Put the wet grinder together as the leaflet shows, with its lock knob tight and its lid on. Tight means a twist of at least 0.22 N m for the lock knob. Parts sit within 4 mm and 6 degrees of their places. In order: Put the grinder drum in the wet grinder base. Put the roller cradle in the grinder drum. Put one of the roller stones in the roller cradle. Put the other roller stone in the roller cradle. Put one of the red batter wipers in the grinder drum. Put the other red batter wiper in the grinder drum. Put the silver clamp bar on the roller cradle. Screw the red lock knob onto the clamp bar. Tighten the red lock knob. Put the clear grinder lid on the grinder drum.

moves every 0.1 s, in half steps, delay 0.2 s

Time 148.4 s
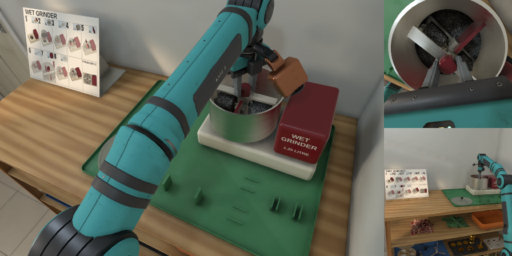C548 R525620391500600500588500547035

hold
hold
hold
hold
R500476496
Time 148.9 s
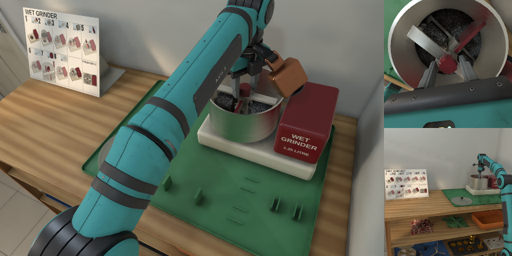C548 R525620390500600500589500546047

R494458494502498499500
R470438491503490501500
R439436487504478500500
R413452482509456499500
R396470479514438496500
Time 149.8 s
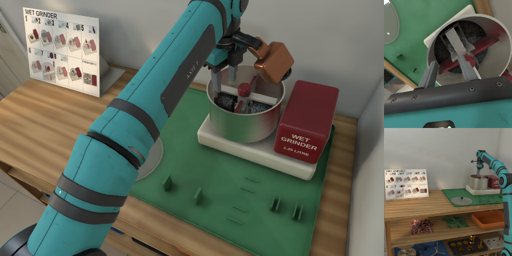C548 R509610387501600507570495571047

R400514481516416485500
R402518480515418483500
R403524479516418480500
R406530480516418480500
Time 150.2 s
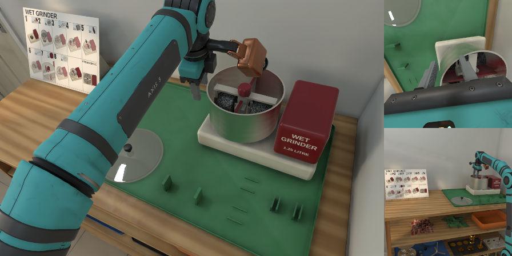C548 R493611384502599516529484594047

R407536481516418478500
R410540482515420476500
R410544482514420474500
R411544483515420471500
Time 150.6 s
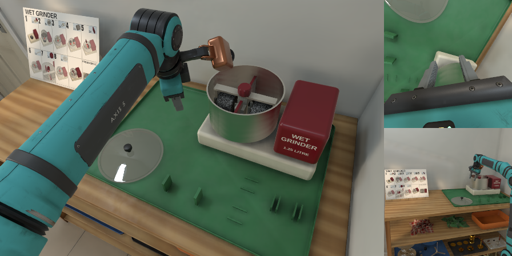C548 R477616382503597526481475595047

R413546482514420470500
R413544482516422469500
R412546481514424467500
R412544481513424465500
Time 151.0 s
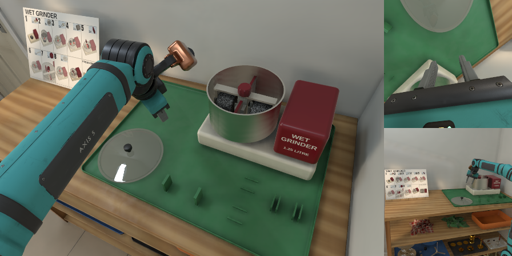C548 R463624379505594535437476574047

R410546482512426464500
R411546483511430465500
R418546484510446472500
R427546483507462481500
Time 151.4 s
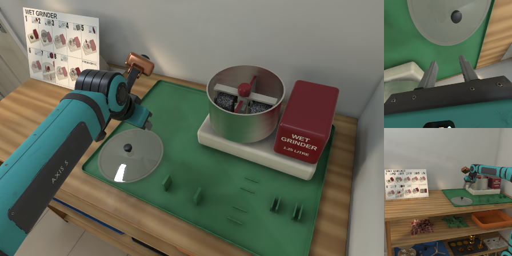C548 R448632376506590544408487538047

R448542486505480490500
R466534491
R485522495
R493508497
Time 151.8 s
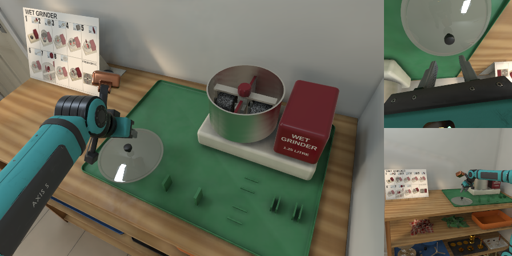C548 R436640374506587550401500512047

hold
hold
hold
R499518498
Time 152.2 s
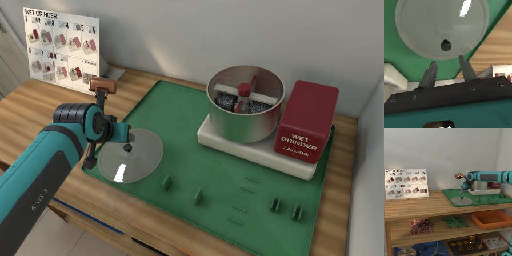C548 R434643374506586550401500511047

R499540498
R499556498
R500556500
R499546498
R499534498
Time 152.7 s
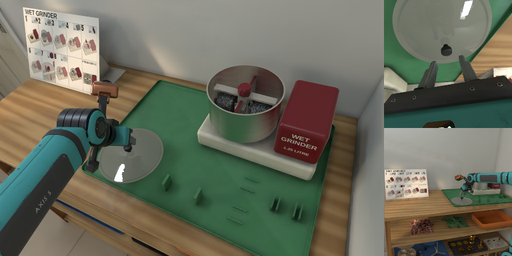C548 R434648374506586550401500511047

hold
hold
R501500497
hold
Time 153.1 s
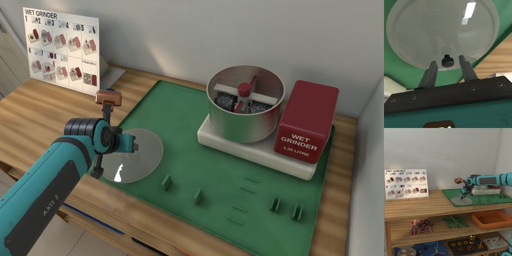C548 R434655374506586550401500511047

hold
R499498498500500500460
R499496498500500500460
R499496498500500500460
R501496497500500500475
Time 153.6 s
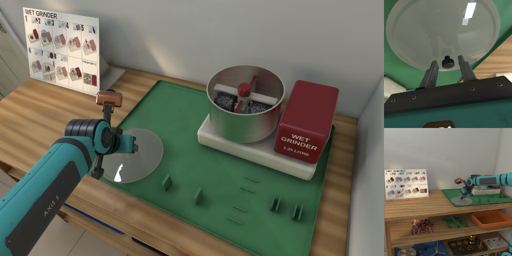C548 R434655374506586550401500511033

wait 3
R499498498
hold
hold
R506474498
R512448500
R530414502500502500500
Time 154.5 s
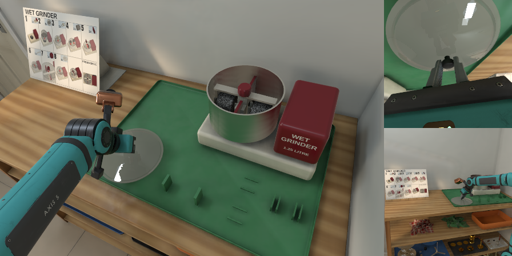C548 R434655374506586550401500511024

R545390504500506500500
R562376508498512501500
R570370510498516501500
R573370510500518500500
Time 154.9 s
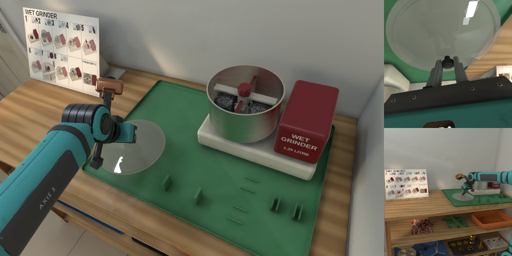C548 R439642375506587550401500513024

R576370511500518500500
R581372512499520498500
R589380512499520498500
R603398517499520498500
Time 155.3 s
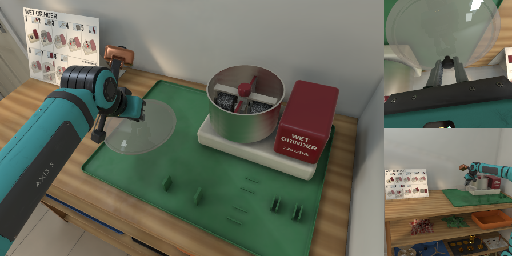C548 R450621377510587548403499522024

R616416518502518499500
R630440521502518499500
R640462522502520499500
R644480524501520497500
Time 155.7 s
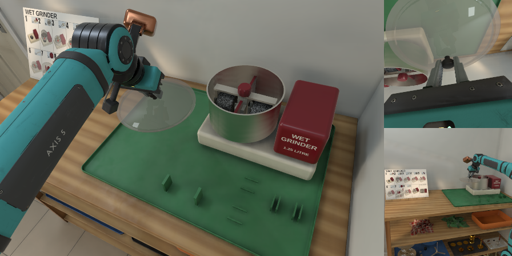C548 R467605380515587546406499533024

R647492525501520497500
R647496525501520497500
R647498525502520499500
R643498522502518499500
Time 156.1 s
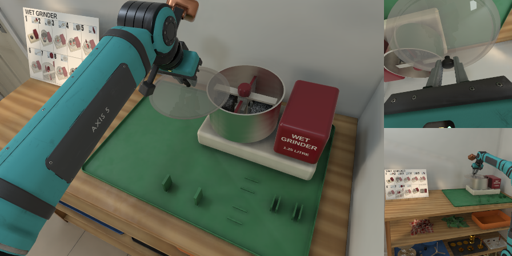C548 R491602384521587544410500543024

R636498522503516498500
R619502519503512498500
R598504516
R568512509501504497500
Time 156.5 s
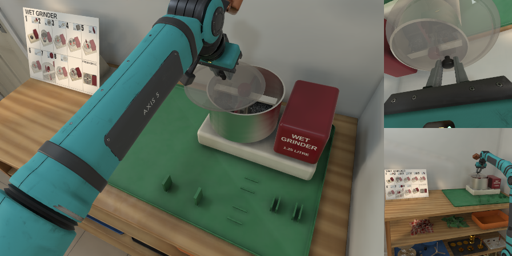C548 R514602389525587543414499552024

R542516506
R518512503
hold
hold
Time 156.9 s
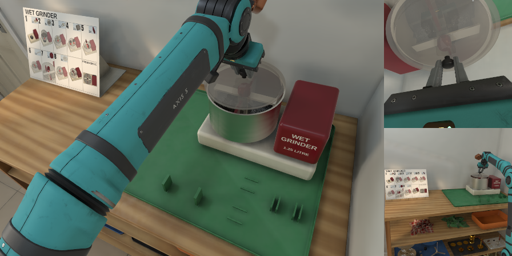C548 R525604391527587542416500554024

hold
R500498496
R501502497
R501506497501500502500
R501508497
R501510497
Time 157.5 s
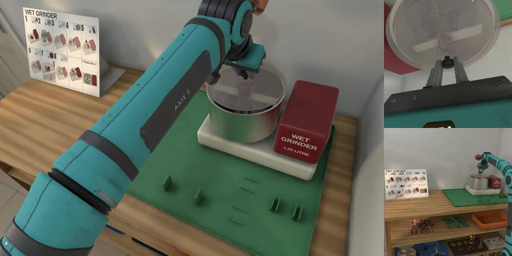C548 R526605391527586542416500554024

R500510496
R500512496
R499512498
R499510498
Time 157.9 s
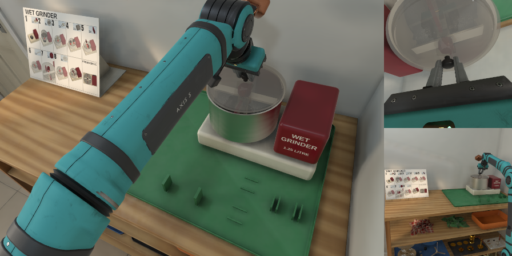C548 R526607391527587542416499554024

hold
hold
hold
R499496498500500500500
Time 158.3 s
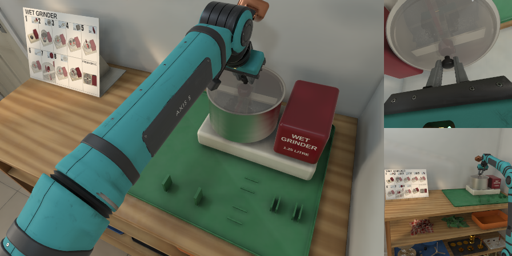C548 R526609391527586542416500554024

hold
hold
hold
R501498497500500500523
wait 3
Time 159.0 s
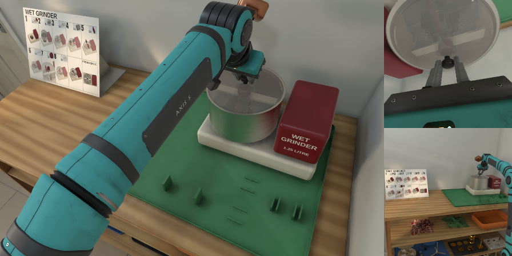C548 R526609391527586542416500554037

hold
R498496497
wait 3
R494482490
R487464480
R478436466
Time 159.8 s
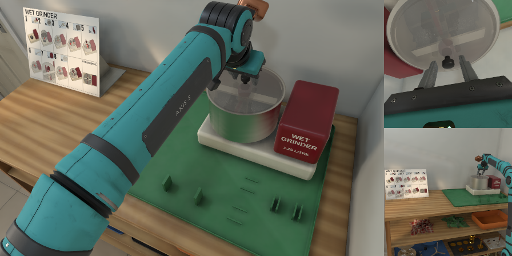C548 R526609391527587542416500554047

R475416457
R471406452
R473408453
R475420461
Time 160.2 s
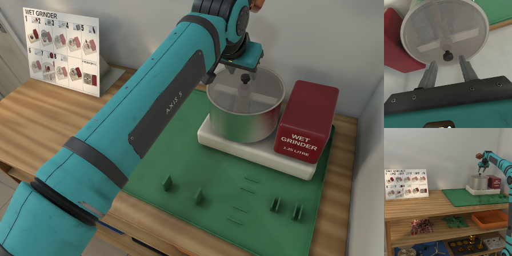C548 R523599386527586542416500554047

R479434468
R484450475
R490464480
hold
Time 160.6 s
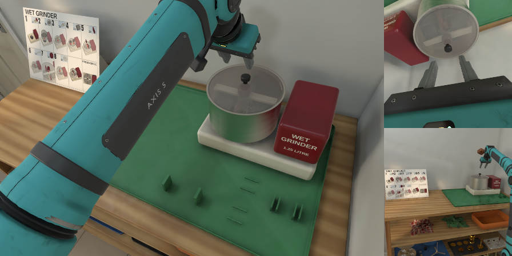C548 R519587380527586542416500554047

hold
hold
hold
hold
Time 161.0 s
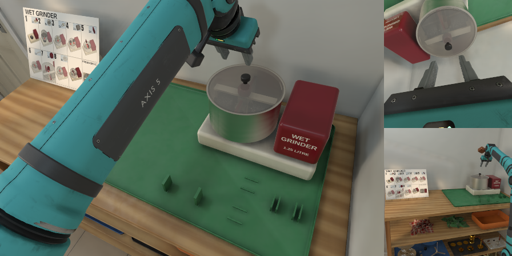C548 R518584378527587542416500554047

hold
hold
hold
hold
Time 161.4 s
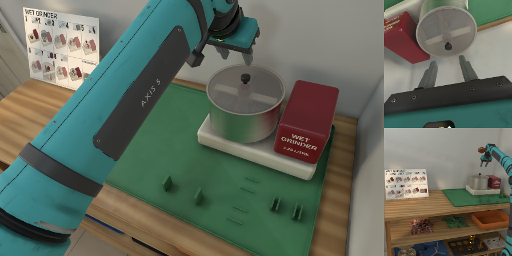C548 R518584378527587542416500554047

hold
hold
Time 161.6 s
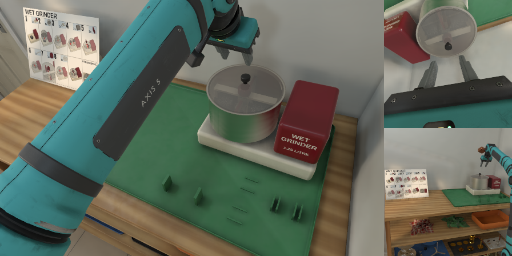C548 R518584378527587542416500554047

hold
hold
hold
R498496497
hold
hold
hold
R499498498
done
